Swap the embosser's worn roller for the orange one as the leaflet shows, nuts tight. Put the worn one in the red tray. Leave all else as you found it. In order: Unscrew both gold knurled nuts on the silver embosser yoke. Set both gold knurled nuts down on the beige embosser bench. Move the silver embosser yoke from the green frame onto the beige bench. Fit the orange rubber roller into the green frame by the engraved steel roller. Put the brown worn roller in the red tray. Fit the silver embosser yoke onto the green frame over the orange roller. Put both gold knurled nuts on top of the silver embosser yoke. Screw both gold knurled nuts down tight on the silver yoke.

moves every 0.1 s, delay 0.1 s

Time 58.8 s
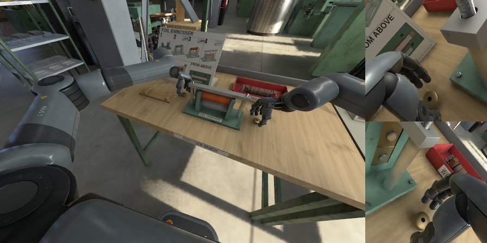C548 R583601345500600500503500600050t517513624i527581625m506579624r484581621e625546242 L502601396500600500426500433048t517486623i526422625m506421624r484419621e418552319

R500507499t500509500i499488500m500489500r501488500 L500507499t500491500i499512500m500512500r501512500
Rt500509500i499488500m500490500r501488499 L500502500t500491500i499507500m500510500r501511500
Rt500510500i499494500m500495500r501494499 Lt500491500i500505500m500505500r501506500
Rt500500499i500499500m500501500r501494500 Lt500500499i500501500m500500499r500506500
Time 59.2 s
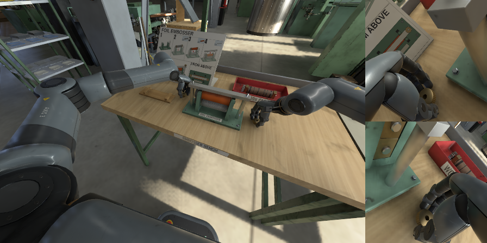C548 R583603344500600500503500600027t517523624i525566625m506567625r486567621e625548242 L502603396500600500426500433026t517476624i525434625m506433625r486434621e418553319

Rt500503499i500499499m500500499 Lt500494498i500503499m500501499
Rt501507498i500495498m500497499 Lt501489497i500506498m500504498
Rt501511498i499493498m500496499 Lt501490497i500505498
Rt501508498i500496499m500497499 Lt501491499i500506499m500506499r500502500
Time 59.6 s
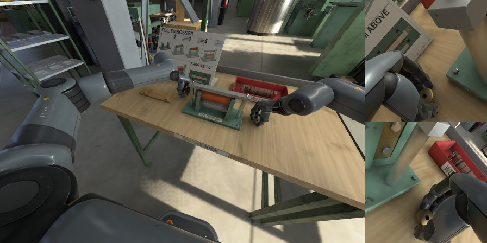C548 R583604344500600500503500600025t517524623i525565624m506567624r486562621e625548242 L501604396500600500426500433025t517475623i525436624m506432624r486438621e418553319

Rt501510498i499494499m500495499r500497500
Lt501491499
Rm500494499
R500499500
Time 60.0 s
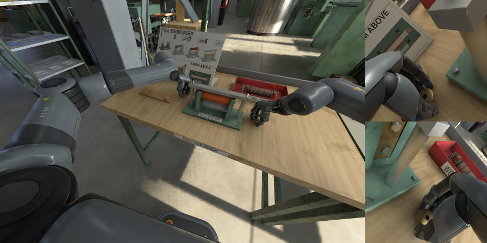C548 R583603344500600500503500600024t517525623i525565625m506567625r486560621e625548242 L502603396500600500426500433024t517475624i525436625m506433625r486440621e418553319

R500495500 L500494499
R500487500 L500486499
R500474500500499500500e500497499 L500471500e500486500
R500461499500498500500e499485498 L499458500500499500500e501481500
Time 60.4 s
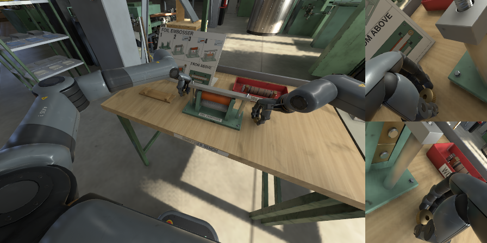C548 R583600344500600500502500600024t517525623i525564625m506566625r486559621e625547242 L502600396500600500426500433024t517475624i525436625m506433625r486440621e417552318

R500452499500497500500t501511498i499493498 L499448500500498500500t501488497m500505498e501479499
R500445500501496500500t501513497m500494498 L500443499t501487497i500506498e504479500
R499445501500495500500t501515497i499492498 L500442498500499500500t501485496i499507498m500506498e506477500
R497445501500495500500 L502445495500498500500
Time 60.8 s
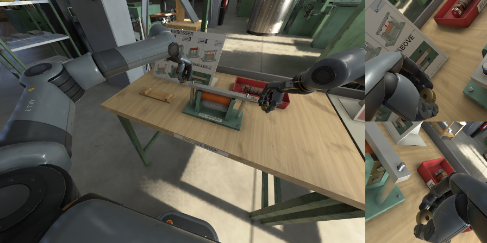C548 R583579345500600501497499600024t517525623i525564625m506566625r486559621e625541241 L501578396500600500428500431024t517475623i525436625m506433625r486440621e418544319

R488454503500494500500t501516496i499490497m500492497r500498500 L506456485
R477464504500493500500 L510468472500498501500
R464479507500493500500 L514482460500498501500
R457491508500493500500 L517492455500498500500
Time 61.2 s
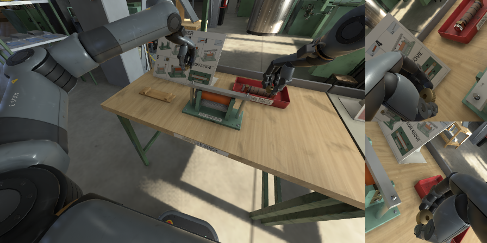C548 R576561346500600500488500599023t516525623i525564625m506566625r486558621e622536247 L505560387500600500430500429024t517474623i525436625m506433625r486440621e419536317

R463501507500495500500 L515502462
R474507506500497500500 L512508473500499500500
R486509504500498500500 L508510486
R495508501 L505508495
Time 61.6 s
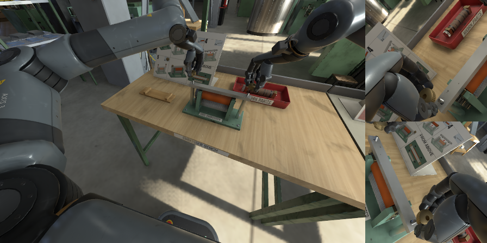C548 R562562349500600500481500598023t516525623i525564625m506566625r486557621e618536256 L511561373500600501431501427024t517474623i525436625m506433625r486440621e415535315

R500505500 L503504498499500500500
L501501499
hold
R499499499 L499500500
hold
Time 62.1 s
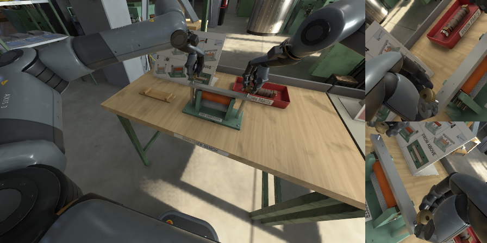C548 R561563349500600500481500598023t516525623i525564625m506566625r486557621e618537257 L511563372500600500431500427024t517474623i525436625m506433625r486440621e415536315

hold
R500501500 L500500500
R500503501 L500502500
R500505501 L500504500
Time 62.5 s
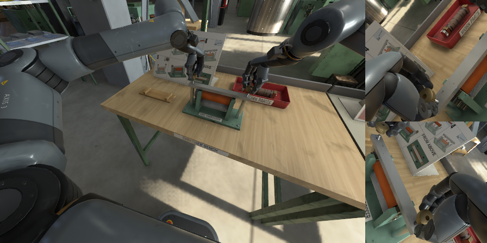C548 R561564349500600500481500598023t516525623i525564625m506566625r486557621e618537257 L511563372500600500431500427024t517474623i525436625m506433625r486440621e415536315

R500505500 L500504500
R500505499t503516496 L500504500
R500505499 L500504500t502487497m500507497
R500505500 L500504500
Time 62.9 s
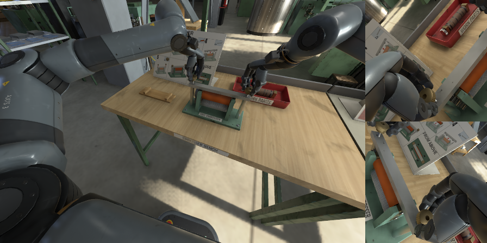C548 R561566349500600500481500598023t517525623i525564625m506566625r486557621e618538256 L511565372500600500431500427024t517474623i525436625m506433625r486440621e415536315

L500504500
L500504499
hold
hold
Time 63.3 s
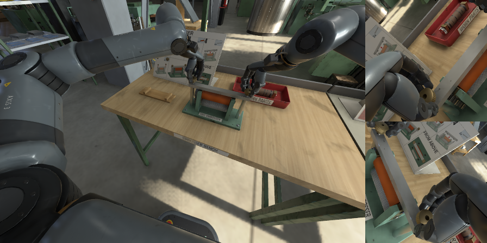C548 R561567349500600500481500598023t517525624i525564625m506566625r486557621e618539256 L511567372500600500431500427024t517475623i525436625m506433625r486440621e415537315

R499501499500501500500 L500501500500501500500
R499502499500503500500 L500502500500503500500
R500502500500512500500 L500501499500512500500e498499499
R499501500500521500500 L499501499500521500500
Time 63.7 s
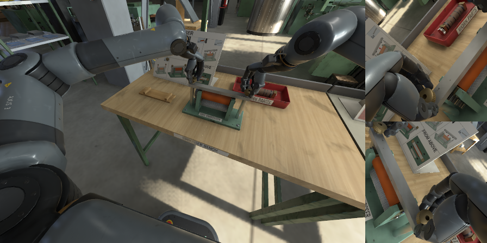C548 R561568349500600500485500599023t517525624i525564625m506566625r486557621e618539256 L511568372500600500428500430024t517475623i525436625m506433625r486440621e414538315

R499501500500523500500 L499501499500523500500
R499501500500519500500 L499501499500519499500
R499500500500511500500 L500501500500511499500
R499501500500504500500 L500501500500504500500
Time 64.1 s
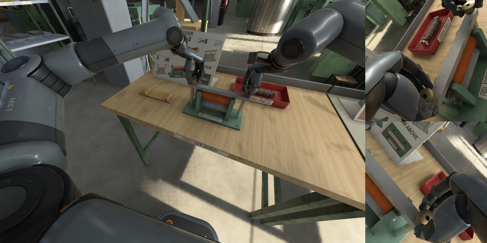C548 R561568350500600500514500599023t516525623i525564624m506566625r486557621e617536259 L511568372501600500411501454024t517475623i525436625m506433624r486440621e414539316

R499501499500501500500
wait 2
Rt502512498i499493499m500493498 Lt500490498i500505499m500505499
R499500499t501504499i500498499m500498499 L500500500t500497499i500502499m500502499
Rt500499500i500501500m500501500r500501500 Lt500501500i500499500m500499500r500499500
Rt500499500m500501500r500502500 Lt500501500i500499500m500499500r500498500
Rt500498500i500502500m500502500r500503500 Lt500501500i500498500m500498500r500497500
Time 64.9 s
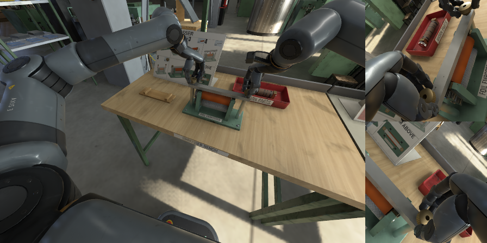C548 R561568350500600500516500599026t516524624i525565625m506568625r486558621e616535259 L511568372500600500410500456026t517477623i525435625m506432624r486439621e415539316

Rt500498500i500502500m500502500r500503500 Lt500502500i500497500m500497500r500497500
R499501500500498500500t500495500i501507500m500506500r499507500 L500500500500497500500t500505500i501493500m500494500r499493500
R500500500500496500500t500490500i501513500m500512499r499513500 L500500500500493500500t500510500i501487500m500489500r498483500
R501499499500491500500i501512500r498518500 L500499500500485500500i501488500
R501498499500486500500t501494500m500507500r499515500 L500499500500479500500t500505500
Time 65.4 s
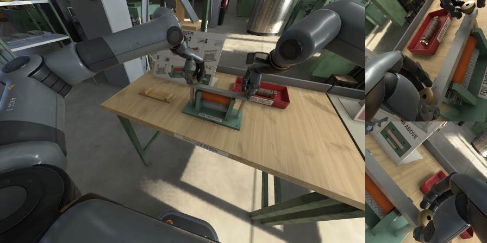C548 R561568349500600500513500599038t516519624i526572625m506574625r486566621e617536259 L511569372500600500413500451038t517481624i526428625m506426625r485431622e415539316

R501497499500485500500m500501500 L500499500500480500500
R501497499500487500500 L500499500500484500500
R500499499500493500500 L500499500500491500500
hold
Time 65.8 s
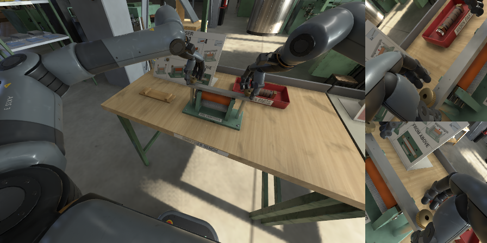C548 R561567349500600500493500600051t517513624i527580625m506580624r484580621e618537257 L511568373500600500430500429050t517486624i527420625m506420625r484420621e414538315

L500500500
R500500500
R500500501 L501500503
R500501505 L504502516e510498505
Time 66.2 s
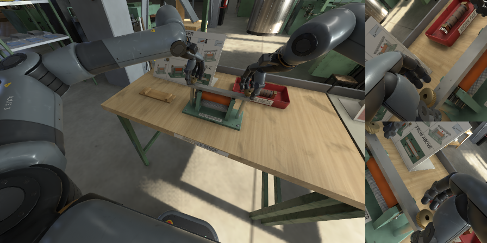C548 R561567349500600500491500600051t517513624i527580625m506580624r484580621e618538256 L511568373500600500431500427050t517486624i527420625m506420625r484420621e414538315

R500502510 L508503529
R501502514 L509502528
R500502514 L510501520t500492500
R495502512t500501500 L515501509t502488500
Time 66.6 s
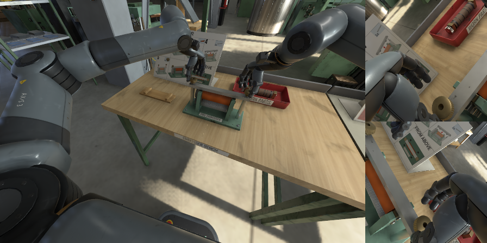C548 R561568353500600500491500600054t517510624i527580625m506580624r484580621e617538259 L514569383500600500431500427059t514496623i527420625m506420625r484420621e421538319

R490502510t500506500 L519501500t504488500
R490501513t501511500 L518500492t506490500
R494501515t500514500 L515501486500500500500t508494501
R503500515t499515500 L508502482t508501501
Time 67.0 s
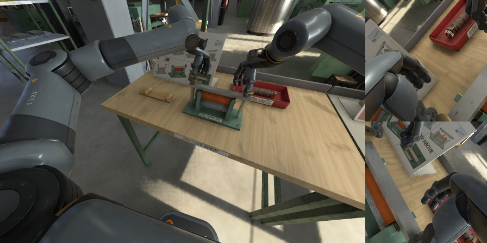C548 R557568358500600500491500600055t519509624i527580625m506580624r484580621e613538265 L520568382500600500431500428041t515477623i527420625m506420625r484420621e426538321

R510500512t497512499 L501502481t506505501
R515500506t496508499 L493502484t503509501
R518501500t495502499 L488501490t501510501
R518501494t495497500 L485500498t498510500
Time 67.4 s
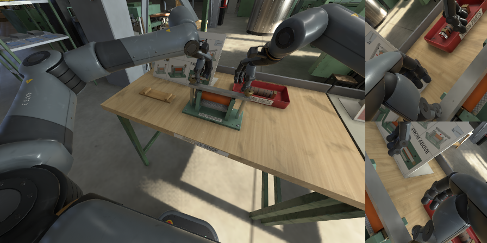C548 R560568362500600500491500600040t519523623i527580625m506580624r484580621e612539266 L519569376500600500431500428042t522479623i527420625m506420625r484420621e423538320

R515502488t495493501 L485500505t496510500
R508502485t496488502 L486501512t494509500
R499502484t498485502e507496487 L488500519t492506500
R489502489t501485501 L494500521t491498500
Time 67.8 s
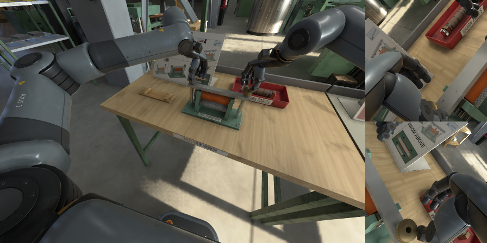C548 R565568358500600501491499600041t513523623i527580625m506580624r484580621e615539262 L515569378500600500431500427060t526497623i527420625m506420625r484420621e419538319

R483502495t503488500 L502501520t490489500
R481502502t507493500 L511501515t490483500
R483502508t509500501 L518501506t494479500e513498505
R489501512t508507501 L519500494t500481500e509496503
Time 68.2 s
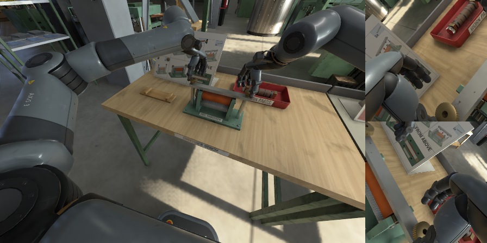C548 R560568355500600500491500600062t514502623i527580625m506580624r484580621e616538261 L516569384500600500431500428059t511495623i527420625m506420625r484420621e424539320

R495500514t504510501 L516500486t504486500
R502500513t502513500 L510501481t507493500
R509500511t499513500 L502501480
R515500506t497511499 L494502484t507506501
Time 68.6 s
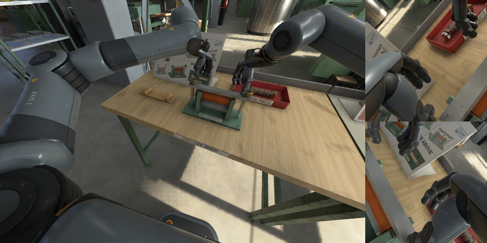C548 R558569360500600500491500600054t523509624i527580625m506580624r484580621e613538266 L521569379500600500431500428036t512473622i527420625m506420625r484420621e425538321

R519500501 L488502490t505511502
R519501494t493501500 L484502497t503516502
R516502488t491494501 L482502505t499519502
R508503484t491488502 L483502512t494520501
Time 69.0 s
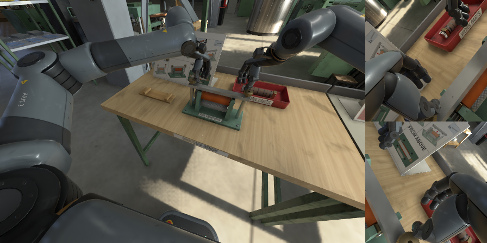C548 R564568361500600501492499600035t521528622i527580625m506580624r484580621e613538264 L517569376500600500431500428037t525474622i527420625m506420625r484420621e420538319

R498503483t493483502 L485502518t492519501
R487501488499499500500t497483501 L489503521t485517500
R481500496t500488500 L492503522t481513500
R478501505t503497500 L496503518t477508499
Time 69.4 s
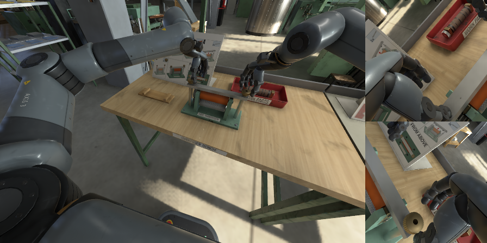C548 R562569356499600500491500600052t512511624i527580625m506580624r484580621e615538261 L516569381501600500432500427056t533492623i527420625m506420625r484420621e420539320

R479502510t504501500 L498503513t474501499
R483501515t505505500 L500503505t473497499
R489500518t505510500 L499504498t474495499
R499501518t503514500 L497504493t476494498e494497497
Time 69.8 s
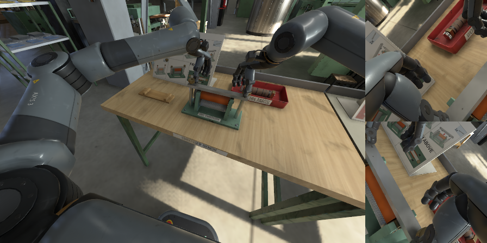C548 R556569358499600500490500600061t517502623i527580625m506580624r484580621e613538266 L520569381500600500433500426058t524495624i527420625m506420625r484420621e425539322

R509501515t500514500 L494504491t480494498
R517501509t498512500 L490504492t483497498
R520501503t495507500 L484504496t487499498
R520502495t494501500 L481503503t488502499
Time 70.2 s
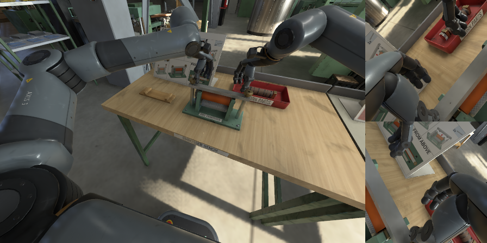C548 R560568362499600500491500600042t522521623i527580625m506580624r484580621e612538267 L520569375501600500432500427047t515484623i527420625m506420625r484420621e423538320

R516503489t493494500 L480503510
R508503486t494487501 L481503518t487506499
R498503486t496483502 L482503524
R488503491t499483501 L488503526t485495498
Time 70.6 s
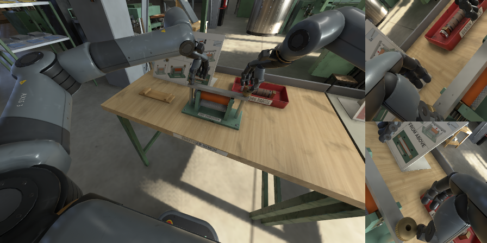C548 R565568358500600500491500600040t514523622i527580625m506580624r484580621e615539263 L515569378500600500432500427062t516499623i527420625m506420625r484420621e419538320

R482502497t502487501 L500503522t492486499
R481501501t507494501 L511502510t505492501
R482500504t510502501 L514499500t512497501
R485499510t510508501 L512499492t512499501
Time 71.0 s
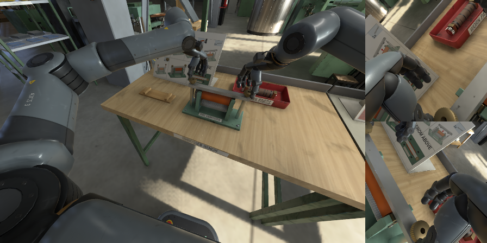C548 R560569355500600499490501600063t511501623i527580625m506580624r484580621e615538261 L517570384500600500431500428050t506487622i527420625m506420625r484420621e423539320

R491500516t507512501 L510501488t510500501
R501500515501501500500t504514501 L509501481t510504501
R511500510t501512500 L504501477t511509502
R517498503t499508500 L496502479t511515502
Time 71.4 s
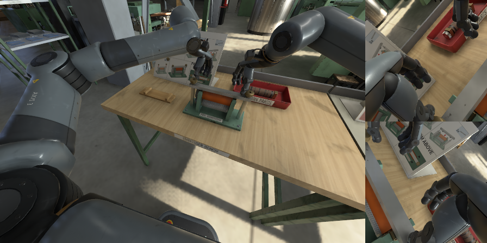C548 R558569360500600499491500600051t522512624i527580625m506580624r484580621e613538265 L521569379500600500430500428038t514474622i527420625m506420625r484420621e425539320

R518499498t495504499 L487502487t507517502e485496493
R517501494t493497500 L483501499t502514500
R516502489t491492500 L485500504t499508500
R511503484t491486501 L486499496t498504500
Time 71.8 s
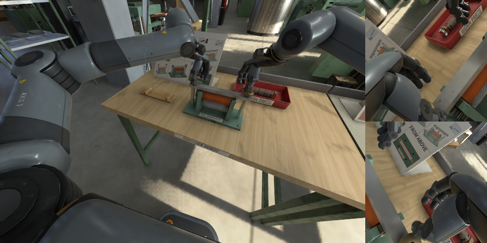C548 R564568361500600501492499600035t522529622i527580625m506580624r484580621e615539264 L517570376500600500431500428056t525493624i527420625m506420625r484420621e421537318

R503503480t492480502 L486497486t494499500
R492501473t496476502 L489497487t494495500
R484498470t501479501 L494497494t495493500
R487498481t503489500 L497499499t497493500
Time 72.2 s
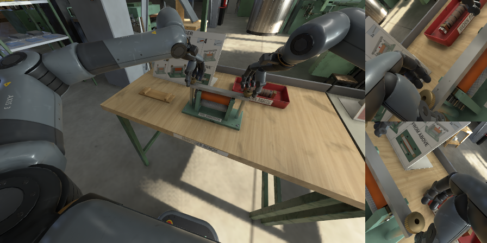C548 R563569352500600500491500600052t512511623i527580625m506580624r484580621e617539259 L511569373500600500431500428056t519492624i527420625m506420625r484420621e414537316

Rt504502500
R500501501t503507500 L501501501
Rt503508500
hold
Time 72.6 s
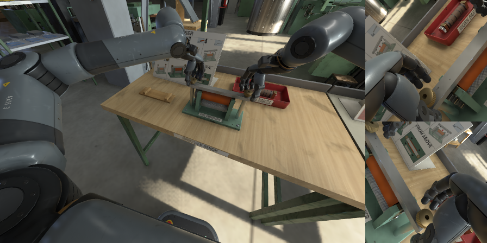C548 R561569349500600500491500600053t516510623i527580625m506580624r484580621e618538256 L511569373500600500431500428050t517487624i527420625m506420625r484420621e414537315

hold
R499499499
L499500500
hold
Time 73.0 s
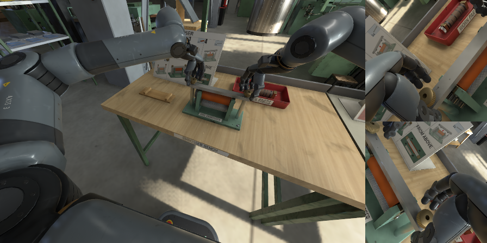C548 R561568349500600500491500600051t517513623i527580625m506580624r484580621e618538256 L511569373500600500431500428050t517487624i527420625m506420625r484420621e414537315

hold
L500499499
hold
R509501507 L504500504
R524502519 L510501513
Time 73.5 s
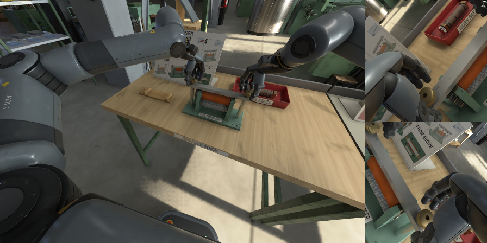C548 R561568349500600500491500600051t517513623i527580625m506580624r484580621e618538256 L511569372500600500431500428050t517487624i527420625m506420625r484420621e414537315

R522502524 L510502519
R504502521 L505502520
R490501510 L500501519t499493500
R490501498 L502501518t499486500
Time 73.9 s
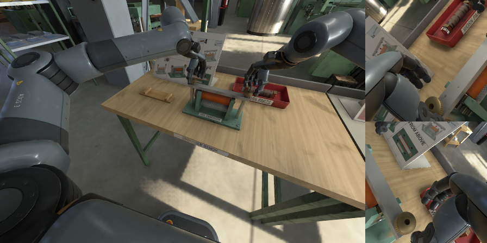C548 R567569357499600500491500600051t517513623i527580625m506580624r484580621e616539260 L514569379500600500431500428061t518498623i527420625m506420625r484420621e419538318

R490501492t503503501 L510501514t500483500
R487501492t506503501 L516501505t503482500
R482500495t508504501 L517500496t506485500
R479499502500500500500t509507501 L512500489t507492500
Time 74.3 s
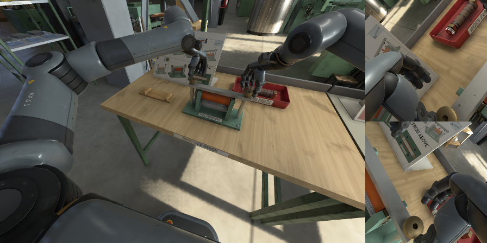C548 R564569355500600500491500600055t511509623i527580625m506580624r484580621e616539260 L516569384500600500431500428050t512486623i527420625m506420625r484420621e423539320

R480499508t510510501 L506501485t505499500
R485500514t509514500 L501502484t503503500
R488500511t504516500 L495502487500499500500t501506500e490494495
R489500498t501513499 L490502490t500509501e487496494
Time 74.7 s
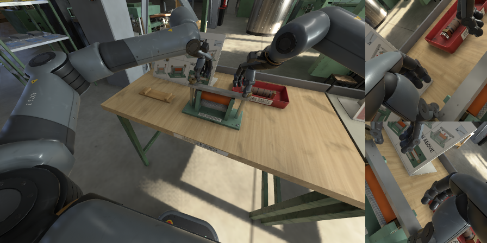C548 R557569358500600500490500600055t521509624i527580625m506580624r484580621e614539265 L521569379500600500431500428039t519476623i527420625m506420625r484420621e424539321

R499499482t497501500 L487501494t498512501e487499494
R516497472t495496500 L483500501t496513501
R522497476t495494500 L482500501t494512501
R513499489e509497483 L482499494t492509500
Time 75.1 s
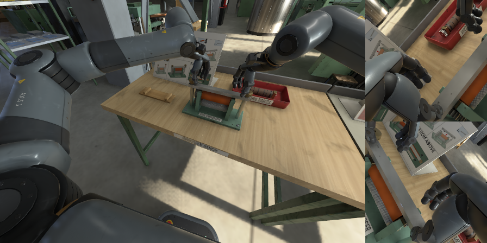C548 R558569352500600500491500600046t520518624i527580625m506580624r484580621e616538261 L517569376500600500432500427046t524483623i527420625m506420625r484420621e420537318

R503501498e502496495 L485499491t492504500
L491499494t498499500
L498499497t500496500
R502500499 L502499499500501500500t502495500
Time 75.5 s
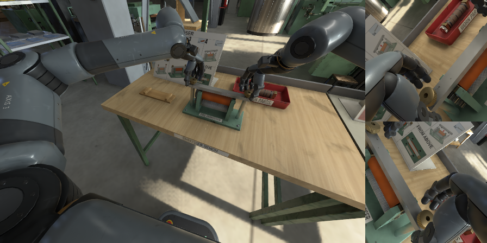C548 R561569349500600500491500600050t517514623i527580625m506580624r484580621e619537256 L511569373500600500432500427055t515491624i527420625m506420625r484420621e414537315

R502500500
L501500500
hold
hold
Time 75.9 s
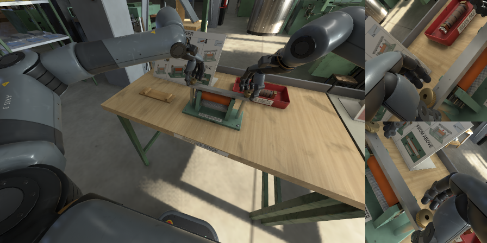C548 R561569349500600500491500600050t517514623i527580625m506580624r484580621e618537256 L511569372500600500431500428050t517487624i527420625m506420625r484420621e414537315

hold
L499500500
hold
R499500501
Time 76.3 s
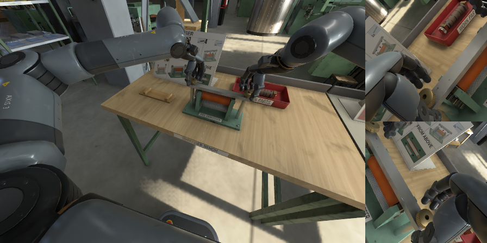C548 R561569349500600500491500600050t517514623i527580625m506580624r484580621e618537256 L511569372500600500431500428050t517487624i527420625m506420625r484420621e414537315

hold
hold
R513502506 L506501508
R522502513 L511502517
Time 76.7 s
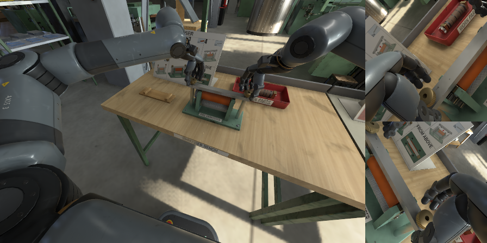C548 R561569349500600500491500600050t517514623i527580625m506580624r484580621e618537256 L511569372500600500431500428050t517487624i527420625m506420625r484420621e414537315

R514502517 L508502520
R498502516 L502501519
R486501508 L500501519t499489500
R482500501 L506501517t499484500
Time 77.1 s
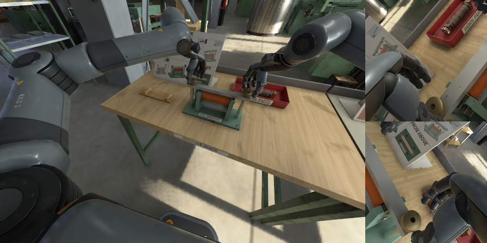C548 R566569355500600500491500600051t516513623i527580625m506580624r484580621e617539260 L513569380500600500431500428062t517498623i527420625m506420625r484420621e419538319

R480500502t505504500 L514501510500500500500t502483500
R479500506t508509501 L517501501t505483500
R483500500t508514501 L515501493
R492500491t506517500 L512501487t508495500
